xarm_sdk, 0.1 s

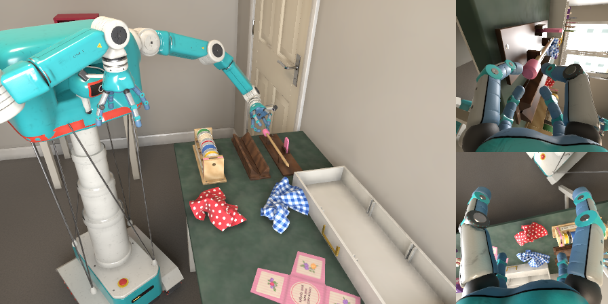R 354 -3 334, 0 0 -100, 0 100 0, 126, tips 0 -73 123, 72 0 123, 0 72 123, -72 0 123. L 332 649 48, 81 -49 -32, 56 47 68, 38, tips 0 26 123, 26 0 123, 0 -25 123, -26 0 123. Base. Camera 1126 -378 739, -59 60 -54, 70 71 2
right.set_servo_cartesian([354.5, -3.2, 334.4, -180.0, -0.1, 180.0])
right.set_gripper_position(850)
right.move_thumb(0.0, -72.6, 123.2)
right.move_index(72.4, 0.0, 123.3)
right.move_middle(0.0, 72.4, 123.3)
right.move_ring(-72.4, 0.0, 123.3)
left.set_servo_cartesian([332.2, 649.4, 47.8, 115.4, 40.9, 75.8])
left.set_gripper_position(256)
left.move_thumb(0.0, 26.0, 123.4)
left.move_index(26.1, 0.0, 123.4)
left.move_middle(0.0, -25.3, 123.4)
left.move_ring(-25.5, 0.0, 122.8)
base.move(0.0, 0.0, 0.0)

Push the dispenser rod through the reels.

right.set_servo_cartesian([354.7, -3.2, 334.2, -180.0, -0.1, 180.0])
left.set_servo_cartesian([338.6, 647.2, 45.6, 115.3, 41.4, 75.7])
left.set_gripper_position(255)
left.move_thumb(0.0, 25.8, 123.5)
left.move_index(25.7, 0.0, 123.0)
left.move_middle(0.0, -25.2, 123.0)
left.move_ring(-25.1, 0.0, 122.6)
base.move(-0.2, 0.0, 0.0)
